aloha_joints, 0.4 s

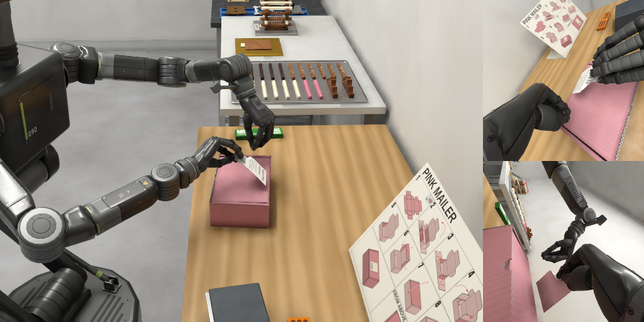R joints 66 24 -71 86 -17 2 42, 612 89 157, 75 51 -41, -14 74 66, 0, tips 10 51 120, 20 44 123, 1 55 127, -12 46 119, -27 49 109. L joints 79 35 -55 75 68 -76 11, 635 196 143, -8 -6 -99, -92 39 5, 0, tips 14 -42 124, 22 -52 126, 4 -50 125, -12 -51 122, -28 -53 109. Torso joints 236. Base. Camera 954 -1036 896, -23 81 -54, 96 28 0
[1.372, 0.614, -0.953, 1.316, 1.184, -1.325, 0.192, 0.00, 0.014, -0.042, 0.124, 0.022, -0.052, 0.126, 0.004, -0.050, 0.125, -0.012, -0.051, 0.122, -0.028, -0.053, 0.109, 1.157, 0.420, -1.246, 1.508, -0.300, 0.031, 0.725, 0.00, 0.010, 0.051, 0.120, 0.020, 0.044, 0.123, 0.001, 0.055, 0.127, -0.012, 0.046, 0.119, -0.027, 0.049, 0.109, 0.236, 0.000, 0.000, 0.000]

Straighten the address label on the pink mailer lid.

[1.372, 0.613, -0.953, 1.316, 1.183, -1.325, 0.192, 0.00, 0.016, -0.045, 0.123, 0.022, -0.050, 0.125, 0.004, -0.049, 0.125, -0.012, -0.051, 0.122, -0.028, -0.054, 0.109, 1.053, 0.410, -1.183, 1.533, -0.348, 0.013, 0.667, 0.00, 0.019, 0.076, 0.105, 0.020, 0.032, 0.117, 0.005, 0.037, 0.117, -0.012, 0.046, 0.119, -0.027, 0.049, 0.109, 0.236, 0.000, 0.000, 0.000]
